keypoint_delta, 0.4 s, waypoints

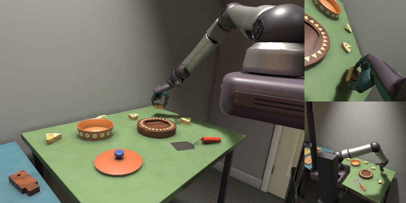R 57 275 1069, -1 98 22, -100 -2 6, 28, tips 15 16 124, 16 74 125, 6 45 63, -10 42 56, -22 41 51. Base. Camera 354, 2 24 97, 100 -7 0

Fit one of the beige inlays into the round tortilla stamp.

R512491373486500498516500498t501515498i501486497m500500500r499501499l500501499 B500500500
